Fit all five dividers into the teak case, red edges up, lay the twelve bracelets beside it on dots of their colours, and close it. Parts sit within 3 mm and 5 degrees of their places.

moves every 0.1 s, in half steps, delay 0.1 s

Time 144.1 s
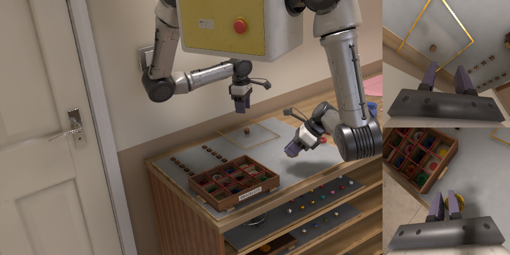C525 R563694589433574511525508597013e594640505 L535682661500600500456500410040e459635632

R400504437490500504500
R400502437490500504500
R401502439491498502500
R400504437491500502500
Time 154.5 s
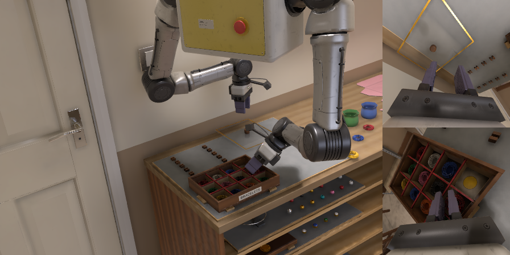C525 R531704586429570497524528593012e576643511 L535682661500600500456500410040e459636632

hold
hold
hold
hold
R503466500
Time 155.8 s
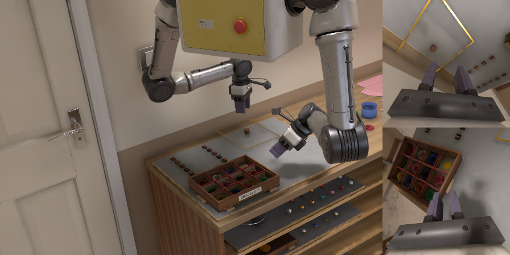C525 R557693591432572514539519590018e587641505 L535682661500600500456500410040e459636632

R609504522510520496500
R608504521510520493500
R609504522510520493500
R611508521509520495500
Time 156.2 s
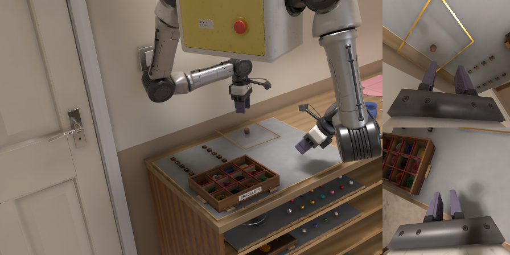C525 R580694596438573528552512585018e595640505 L535682661500600500456500410040e459636632

R609510522509520495500
R607516522507520493500
R600524520507518493500
R580534517506514495500
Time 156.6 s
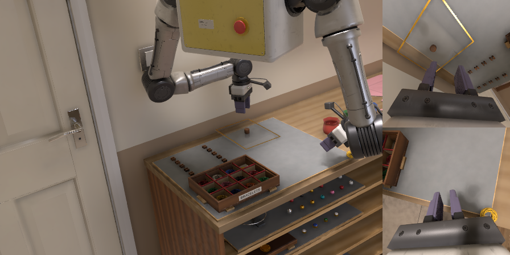C525 R602696600445573541564505577018e602639507 L535682661500600500456500410040e459636632

R553538511504510496500
R527526506503506497500
hold
R501502499
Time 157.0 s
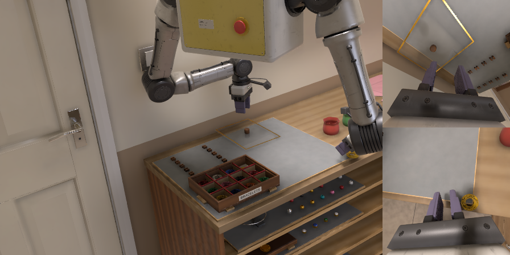C525 R614702603451573547569500572018e605640512 L535682662500600500456500410040e459636632

hold
R503502503500502500500
R524504524500510500500
R545512543500516500500
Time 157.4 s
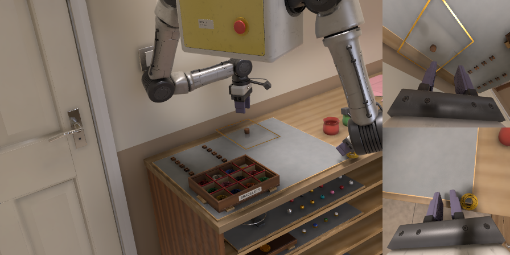C525 R615703603451573548570500572018e605640512 L535682661500600500456500410040e459636632

R538528539500514500500
R516540518500508500489
R503532500
R500514497500500500500
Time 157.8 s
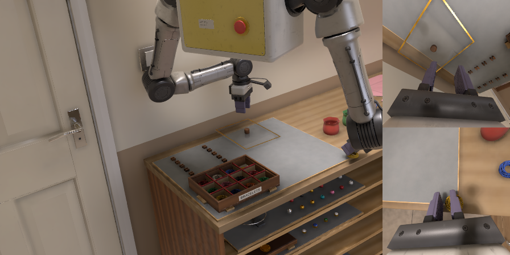C525 R621708609455573552576500565018e606641520 L535682662500600500456500410040e459636632

R501500501
hold
hold
hold
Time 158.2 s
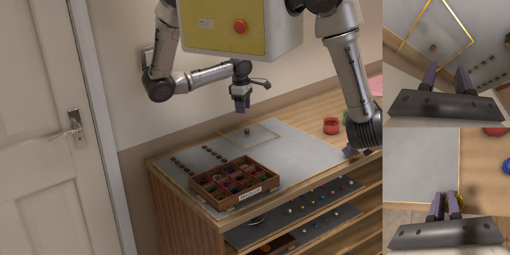C525 R621709609455573552576500565013e606641521 L535682662500600500456500410040e459636632

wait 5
R493466498500498500500
R482434498499496501500
R454426494497492503500
R424440491496486504500
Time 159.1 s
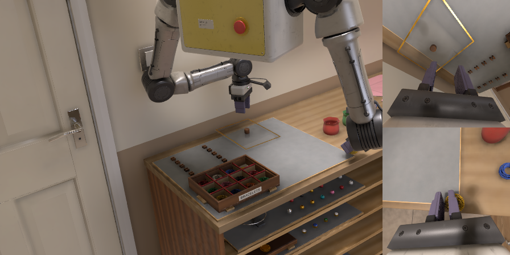C525 R620703609455573551575500566013e606641517 L535682662500600500456500410040e459635632

R399462490494482505500
R390480489493480507500
R389494488493480507500
R390500489493480507500
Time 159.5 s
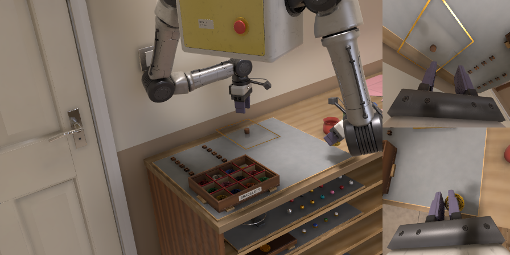C525 R602694607447574542567506574013e601641512 L535682661500600500456500410040e459636632

R389504488493480507500
R389504488494480505500
R389504488493480504500
R389502488491480505500e468506510
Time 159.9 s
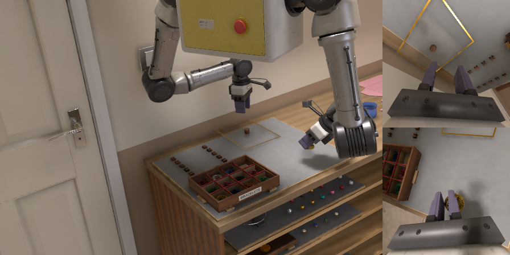C525 R579695604439573530556512582013e593642512 L535682662500600500456500410040e459636632

R392502488491480505500
R392502488491480505500
R390504486491480505500
R389504488491480505500
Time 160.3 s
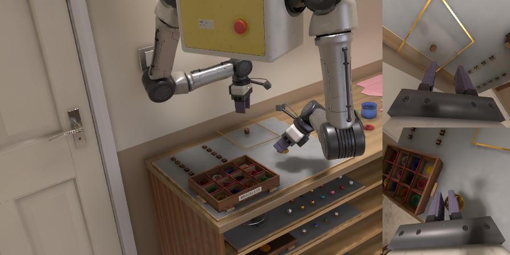C525 R556695602433573517543519588013e586643514 L535682661500600500456500410040e459636632

R392504488493480504500
R397502488493480504500
R410502490494484503500
R428502492494488503500
